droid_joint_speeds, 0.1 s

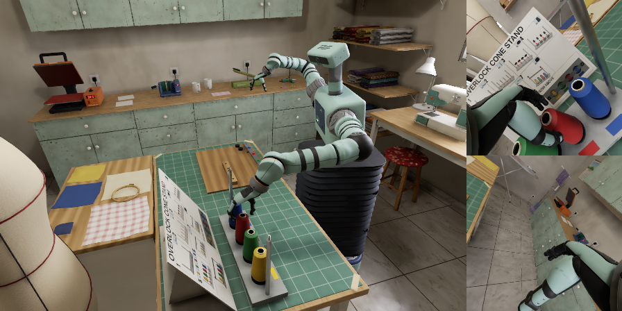R joints 140 116 -107 128 -130 103 -150, 400 -398 1142, 0 -1 -100, 91 -42 0, 81, tips 13 -10 103, 18 89 104, 3 90 105. L joints 40 100 -40 78 109 -55 29, 503 616 996, 0 0 -100, -95 -32 0, 51, tips 13 -7 105, 20 -71 105, 5 -71 105. Torso joints 230. Base. Camera 488 1316 1607, 5 -88 -48, -100 -3 -4

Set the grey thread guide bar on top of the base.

[0.00, -0.01, 0.00, 0.00, 0.00, 0.00, 0.00, 0.00, 0.000, 0.000, 0.000, 0.000, 0.000, 0.000, 0.000, 0.000, 0.000, -0.06, 0.48, 0.02, 0.85, -0.13, 0.04, 0.71, 0.48, 0.000, 0.000, 0.000, 0.002, 0.010, 0.000, 0.000, 0.000, 0.000, 0.000, 0.000, 0.000, 0.00]
